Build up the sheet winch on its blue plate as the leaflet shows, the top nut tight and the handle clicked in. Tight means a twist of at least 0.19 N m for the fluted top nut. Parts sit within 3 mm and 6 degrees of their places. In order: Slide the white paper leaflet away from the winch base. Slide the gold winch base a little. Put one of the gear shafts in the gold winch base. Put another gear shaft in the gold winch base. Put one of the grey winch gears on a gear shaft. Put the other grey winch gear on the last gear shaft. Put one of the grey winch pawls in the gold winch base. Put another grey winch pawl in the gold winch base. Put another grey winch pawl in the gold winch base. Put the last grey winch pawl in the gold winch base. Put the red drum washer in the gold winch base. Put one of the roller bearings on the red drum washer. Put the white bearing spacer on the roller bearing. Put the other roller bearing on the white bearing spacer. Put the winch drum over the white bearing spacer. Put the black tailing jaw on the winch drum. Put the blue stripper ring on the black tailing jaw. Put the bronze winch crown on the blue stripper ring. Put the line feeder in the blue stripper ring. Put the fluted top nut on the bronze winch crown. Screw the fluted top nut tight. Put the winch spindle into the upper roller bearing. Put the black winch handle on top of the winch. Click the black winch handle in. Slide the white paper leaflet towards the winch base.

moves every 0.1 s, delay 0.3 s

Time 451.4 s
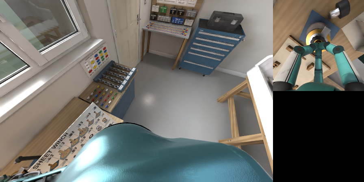C556 R331659221494599515598508482000t500493653i507504653m493504654e415592225

hold
Rt500504497
Rm506497496
hold
R500500500499501500500m505497497
hold
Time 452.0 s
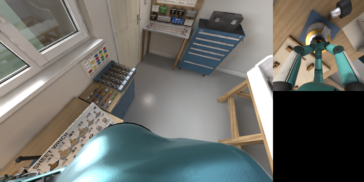C556 R331660221494599515598508482000t500493653i507504653m493504653e415591225

R500500500500500500500t500504498
hold
hold
R500493500i496498498m505497497
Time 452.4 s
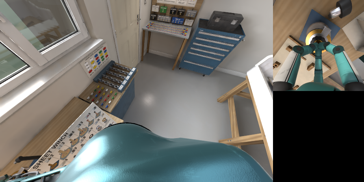C556 R331660221494599514598508482000t500493652i507504652m493504653e415591225

R500486500t500496500i502501499m498501499
R500479500t500482500i513508500m485509500
R501475501t500474500i520512500m477513500
R503477506500502499500t500478500i519511501
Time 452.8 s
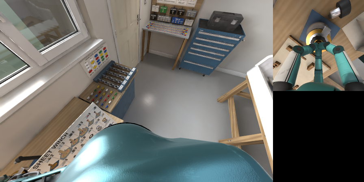C556 R331658221494599514598508482000t500492652i508504652m493504653e415593225

R505482514500504499500t500489500
R508484525499508498500i505503500
R512486536499511496500
R515486544499513496500t500501500
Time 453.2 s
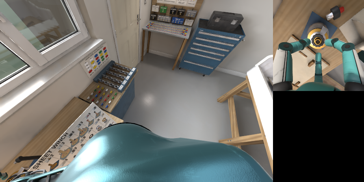C556 R332649223495599514597508479049t500466653i528516653m471516653e416596227

R518487548499513497500
R518487550498513498500m501500500
R518487551498513498500t500501500
R518488551499513499500
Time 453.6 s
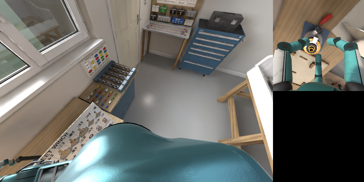C556 R338643240501599513593504463052t500466653i529517652m470517653e418602234

R518489551499513500500
R519490550499513500500
R520490550499513500500
R521489549500513501500
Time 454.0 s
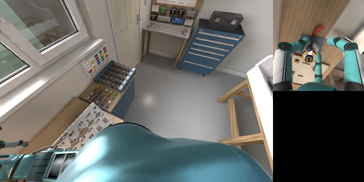C556 R346638260504599509584502446051t500467653i529517652m471517653e419606245

R523490549500513501500
R524490547500512501500
R525490547500512502500
R525491543500511502500
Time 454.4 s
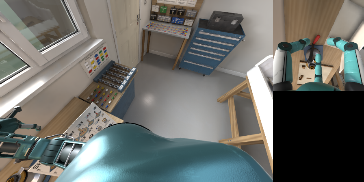C556 R354634281504600507573502432051t500467653i529517652m471517653e422609256

R524493538500510501500
R519494529500508501500
R514496521500506501500
R508498511
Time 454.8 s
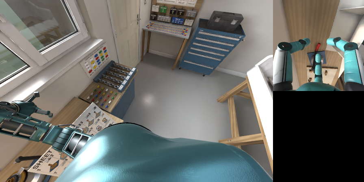C556 R364630298502600506561504421051t500467653i529517652m471517653e426611265

R503499503500501500500
hold
hold
B498500498
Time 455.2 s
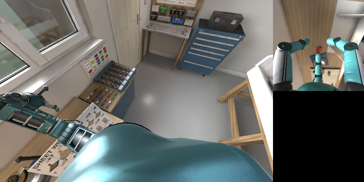C556 R368629304501600506557504418050t500467653i529517652m471517653e427612268

B493500492
B485500484
B477500477
R502499498 B469500472
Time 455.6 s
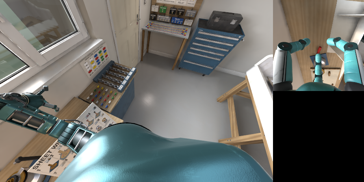C556 R369629304501600506557504418050t500467653i529517652m471517653e428612268

B462501466
R501499499 B454501457
B448501449
B443501442
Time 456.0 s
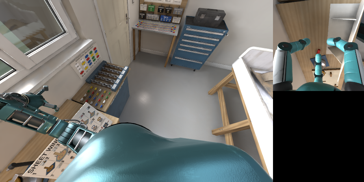C556 R368629304501600506557504418050t500467653i529517652m471517653e427612268

B438502433
R501500499500501500500 B434503426
B431503421
B429504418
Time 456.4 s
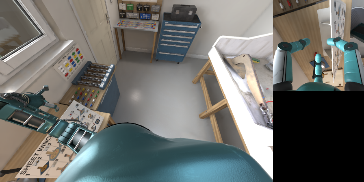C556 R368629304501600506557504418050t500467653i529517652m471517653e427612268

B427504414
R499500500 B427505412
B427505413
B429505415
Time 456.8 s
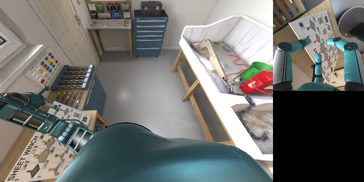C556 R369629304501600506556504417050t500467653i529517652m471517653e427612268

B431505419
B434505421
B437504427
B443503434
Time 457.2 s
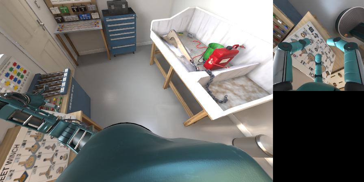C556 R368629305501600506556504417050t500467653i529517652m471517653e427612269

B448503440
B455503445
R499501501 B461502454
B469501465
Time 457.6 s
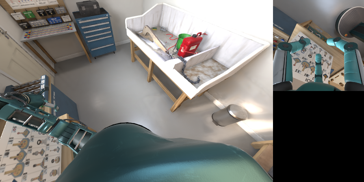C556 R368629305501600506556504417050t500467653i529517652m471517653e427612269

R498501500 B476501474
B485501482
B493501490
R499501501500499500500 B499501501
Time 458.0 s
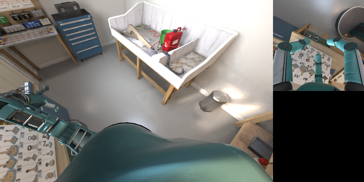C556 R368629304501600506556504417050t500467653i529517652m471517653e427612269

R499501502 B500501512
B500501525
R499500499 B500501538
R499499496 B500501551
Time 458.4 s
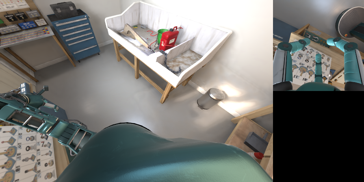C556 R368629304501600506557504418050t500467653i529517652m471517653e427612268

B500501561
B500501569
B500501574
R500500500 B500501579
